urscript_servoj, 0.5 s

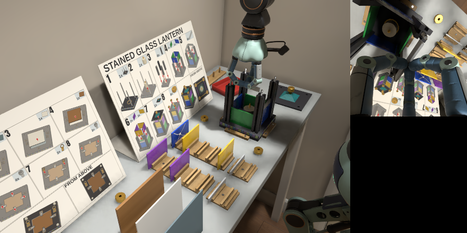R joints 2 0 125 5 44 -86, 341 2 950, 1 6 -100, 16 99 6, 2, tips 0 -11 133, 6 5 131, -6 5 132. Torso joints 216. Base. Camera 158 774 1396, 39 -71 -58, -89 -46 -3
servoj([0.0341, 0.0074, 2.1795, 0.0875, 0.7763, -1.5063])
rq_move(252)
set_thumb([0.000, -0.011, 0.133])
set_index([0.006, 0.005, 0.131])
set_middle([-0.006, 0.005, 0.132])
set_torso([0.216])
set_base([0.000, 0.000, 0.0000])

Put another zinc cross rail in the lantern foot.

servoj([0.0335, 0.0309, 2.1980, 0.0914, 0.7340, -1.5108])
rq_move(255)
set_thumb([0.000, -0.004, 0.128])
set_index([0.000, 0.000, 0.126])
set_middle([0.001, 0.000, 0.126])
